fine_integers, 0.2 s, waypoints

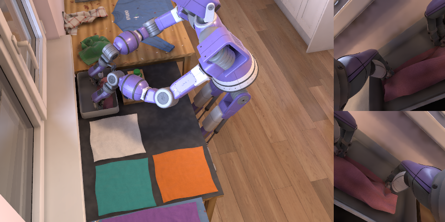R 608 -185 6, -1 0 -100, 100 4 -1, 0, tips 19 47 122, 22 58 127, 3 49 123, -13 48 122. L 607 -17 4, -1 1 -100, -100 -4 1, 0, tips 13 -49 124, 22 -49 125, 3 -48 125, -13 -49 122. Base. Camera 519 1186 1392, -14 -61 -78, -97 23 -1
60807,-18539,565,-21736,-22534,58,0,1889,4699,12161,2210,5850,12677,305,4912,12343,-1292,4784,12197,60684,-1715,447,22583,-21766,-235,0,1319,-4891,12360,2195,-4901,12523,339,-4786,12541,-1286,-4865,12203,0,0,0

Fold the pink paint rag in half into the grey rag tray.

60998,-18586,1165,-21743,-22517,89,0,2178,8049,9977,1862,2798,11146,491,4137,11864,-1291,4863,12196,60803,-1642,1047,22583,-21754,-231,1913,1519,-2391,12460,2095,-7101,12523,339,-6686,12541,-1286,-7165,12203,-2,2,0
